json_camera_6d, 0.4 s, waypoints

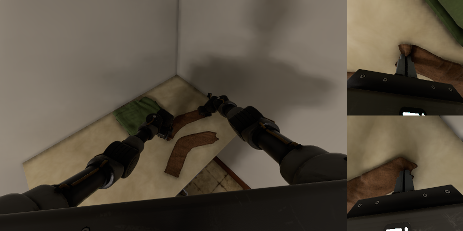R 208 -16 1002, -6 22 97, 99 -13 9, 2. L -47 130 903, 0 57 82, 44 -74 51, 4. Base. Head -5 55. Camera 1629, 0 -57 -82
{"right": {"position": [0.208, -0.016, 1.002], "rotation": [-0.143, -0.967, 0.211, 0.988, -0.126, 0.093], "gripper": 0.002}, "left": {"position": [-0.047, 0.130, 0.903], "rotation": [-0.898, -0.361, 0.253, 0.441, -0.736, 0.515], "gripper": 0.004}, "base": [0.000, 0.000, 0.000], "head": [-0.089, 0.961]}

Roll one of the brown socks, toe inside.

{"right": {"position": [0.200, -0.027, 0.975], "rotation": [-0.143, -0.970, 0.195, 0.988, -0.128, 0.088], "gripper": 0.000}, "left": {"position": [-0.047, 0.114, 0.876], "rotation": [-0.902, -0.381, 0.206, 0.433, -0.794, 0.427], "gripper": 0.006}, "base": [0.000, 0.000, 0.000], "head": [-0.090, 0.961]}
